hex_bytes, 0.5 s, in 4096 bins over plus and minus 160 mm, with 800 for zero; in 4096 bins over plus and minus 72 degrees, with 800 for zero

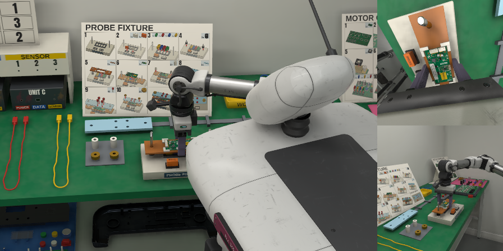R 11 1146 1452, 0 100 0, -12 0 99, 57. Camera 1205, 2 60 80, 100 -3 0

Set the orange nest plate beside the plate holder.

7F78077798008008008C1
